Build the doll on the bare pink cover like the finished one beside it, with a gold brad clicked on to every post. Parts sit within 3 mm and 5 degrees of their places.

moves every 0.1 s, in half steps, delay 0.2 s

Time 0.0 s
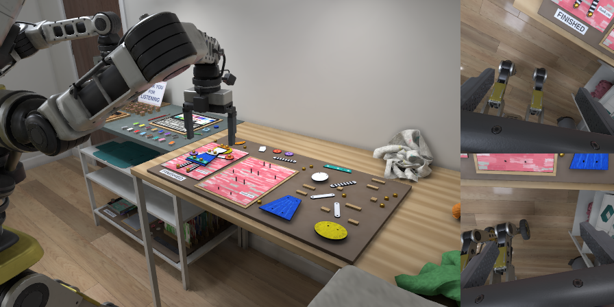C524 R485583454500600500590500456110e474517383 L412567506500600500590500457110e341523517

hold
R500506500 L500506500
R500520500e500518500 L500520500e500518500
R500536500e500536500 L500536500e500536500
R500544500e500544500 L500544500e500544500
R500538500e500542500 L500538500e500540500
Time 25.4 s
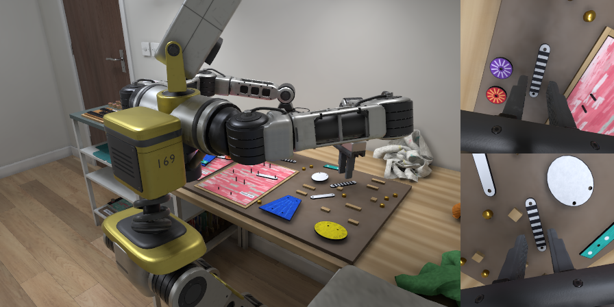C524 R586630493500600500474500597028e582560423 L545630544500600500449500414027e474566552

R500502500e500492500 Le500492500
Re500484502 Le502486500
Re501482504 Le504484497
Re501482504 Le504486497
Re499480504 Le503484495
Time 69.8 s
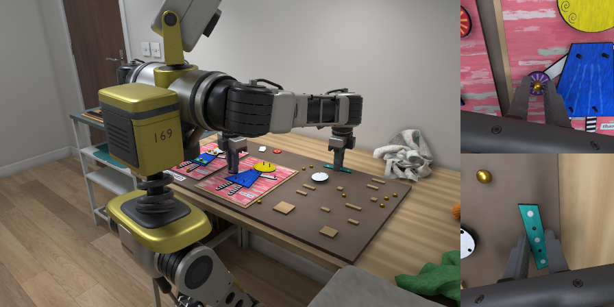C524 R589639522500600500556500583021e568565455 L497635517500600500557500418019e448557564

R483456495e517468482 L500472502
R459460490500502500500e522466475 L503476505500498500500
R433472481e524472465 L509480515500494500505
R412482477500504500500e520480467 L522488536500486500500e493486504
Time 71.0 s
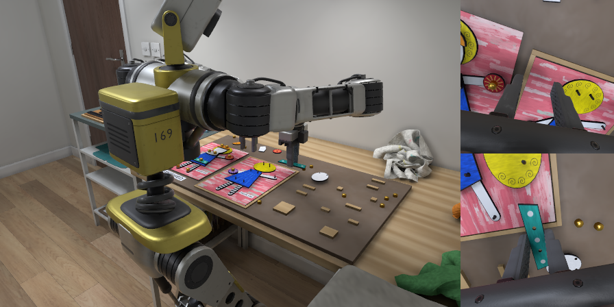C524 R541627508500600501561499579021e574555446 L514627548500600500586500449039e447553564

R394500472500504500500e479500537 L547508584502466500500e538506488
R396504472500504500500e473502540 L541510571502472498500e539510490
R401508475 L531514555500478498500
R416510478498504502500 L519510535500486500500
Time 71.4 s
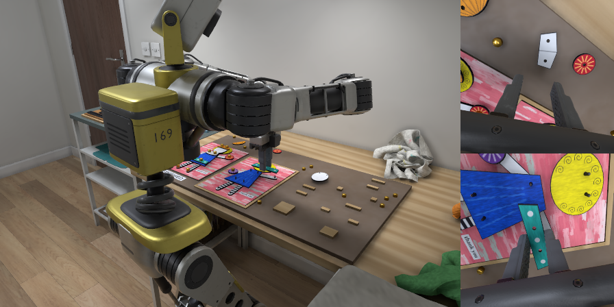C524 R519628502500600500563499577021e570556455 L524629565500600500596500472039e454555562

R433512483 L510506518502492500500
R459510490500502500500
R479506496
R493504497
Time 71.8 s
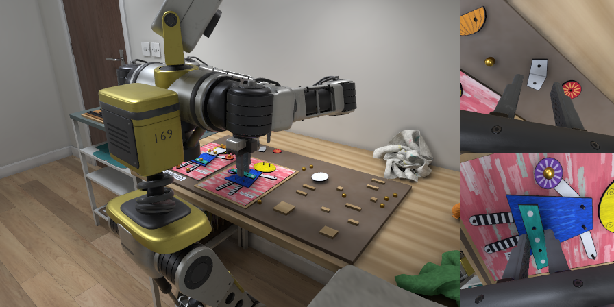C524 R505630499500600500565500576021e565558461 L527630570500600500598500479039e458556561

hold
hold
hold
R498502500
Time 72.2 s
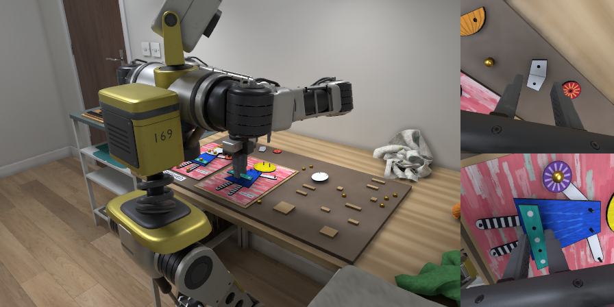C524 R503631498500600500565500576021e563559462 L527630570500600500598500479039e458556561

R498504500 L500502500
R498508500 L500512500
R498510500 L502524500
R498510500 L502532500
R500508500 L502534500
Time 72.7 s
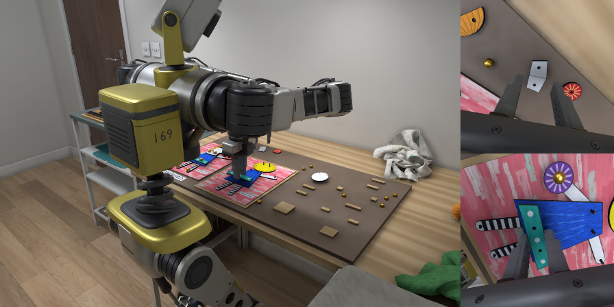C524 R503632498500600500565500576021e563560462 L527632570500600500598500479039e458557561

R500508500 L500530498
R500506500 L500520500
R500504500 L500510500
hold
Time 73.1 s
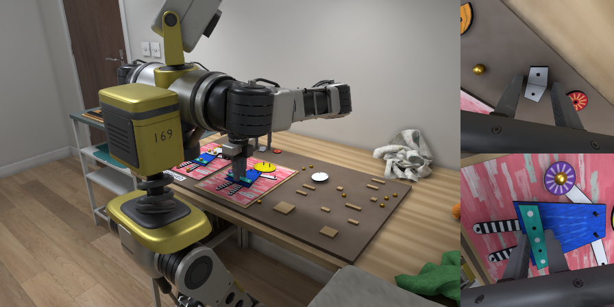C524 R503634498500600500565500576021e563561463 L527638570500600500598500479039e459561560

hold
hold
R500504500
R500506500
R500506500
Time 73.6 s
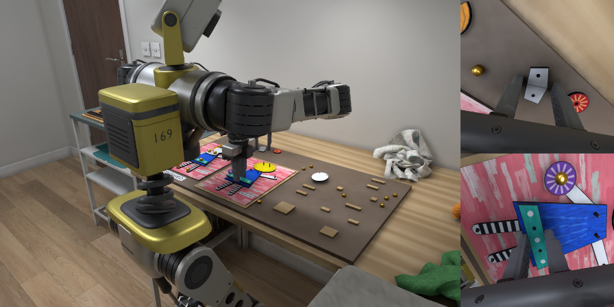C524 R503634498500600500565500576021e563561463 L527638570500600500598500479039e459561559

R500506500
hold
R500502500500500502510 L500504500500500500484
R500502500500500500507
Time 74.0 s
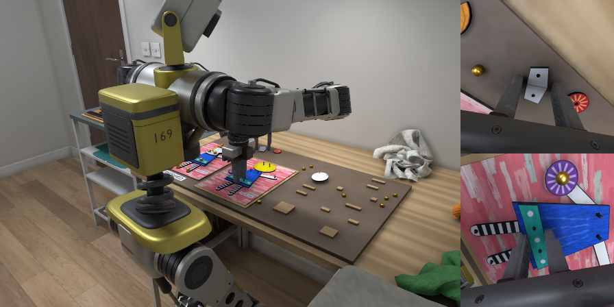C524 R503635498500600500565500576021e562562463 L527638570500600500598500479039e459561559

hold
hold
L500502500
R500494502 L500490500
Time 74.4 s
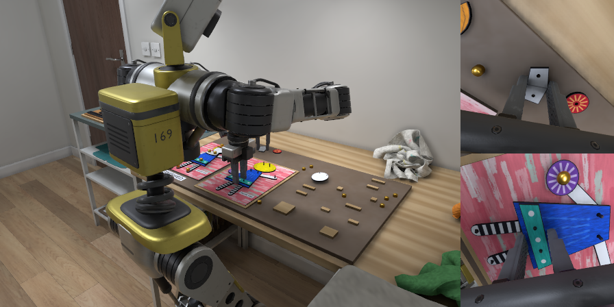C524 R503635498500600500565500576028e562562462 L527638570500600500598500479027e459561559

R500484502 L500476500
R500474500 L499460496500504500500
R502470498 L496456489500512500500e493470507
R507474496500506502500 L495462473500528500500
R520480490500514500509 L491470455500546500500
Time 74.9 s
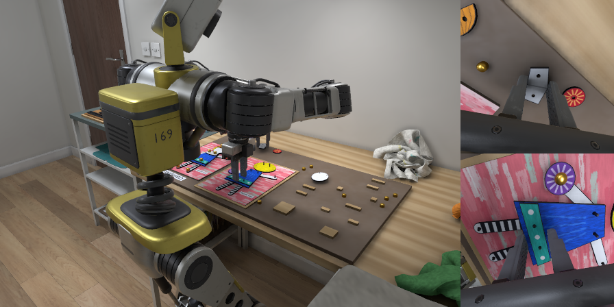C524 R503632498500600500565500576028e563560462 L527634570500600500597500478027e458559560

R546488475500530500500 L486482442500562500500
R574492463500548500510 L485490434498570500500
R596498458500562500500e557488409 L486496429498572502500
R607500464500572500510 L486498429500572500500
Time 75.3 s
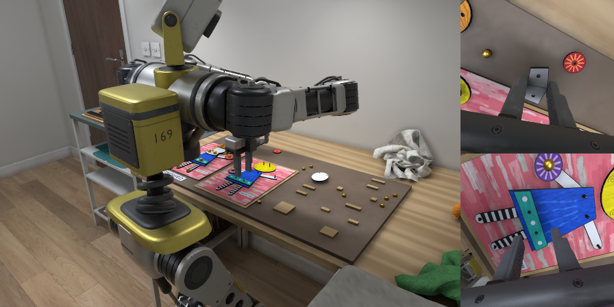C524 R508628496500600500573500568037e567558458 L525627561501600501586500448027e455554562

R612500478500576500500 L486500429500572500500
R611502492498576500506 L484502430500572500500e504492499
R610500509498576500500 L486500429500572500500
R608500521500574500500 L484500432500572502500
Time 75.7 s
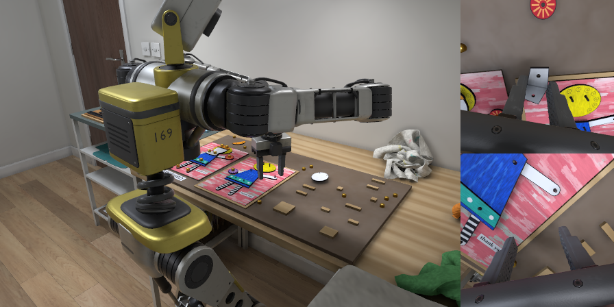C524 R530627489500600501597500523057e578556437 L522627546500600500546500411027e454553562

R607504536500574500500e503498485 L486500431498574502500
R602510549500570500500e498502509 L486502429498574500500
R586512552500560498500e495502524 L484504432500572500500
R566512544500548498500 L485508436500568500500
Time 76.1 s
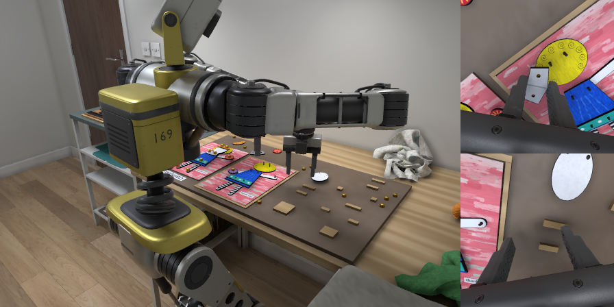C524 R553628493499600500595501467063e581556428 L519627531500600500493500400027e457552561

R541508531500530500500 L489512443500558500500
R520506516500514500500 L491514455498544500500
R505504507 L495510473498528500500
L497506486500514500500
